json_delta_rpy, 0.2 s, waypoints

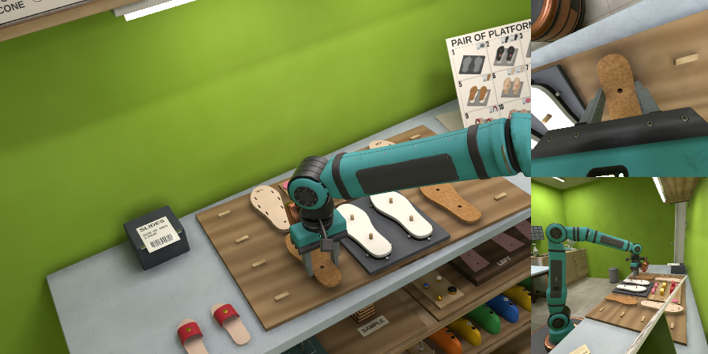R 632 228 855, 0 0 -100, 40 91 0, 51. Camera 15 870 1746, 62 -53 -58, -71 -69 -13

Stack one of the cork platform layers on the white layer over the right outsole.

{"arm": {"position": {"x": -5.6, "y": -16.5, "z": 18.8}, "grip": 0.38}}
